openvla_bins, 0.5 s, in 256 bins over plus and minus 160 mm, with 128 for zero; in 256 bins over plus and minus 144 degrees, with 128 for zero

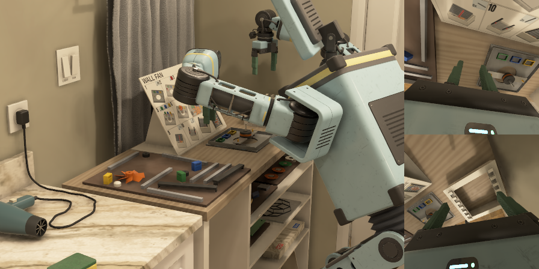R 255 -266 2637, 0 96 28, 69 -20 69, 110. L 26 -55 2252, 1 96 29, 44 -26 86, 39. Base. Camera 706, 0 -96 -28

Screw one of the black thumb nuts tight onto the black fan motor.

128 128 128 128 128 128 255 52 147 77 128 128 128 90 128 128 128
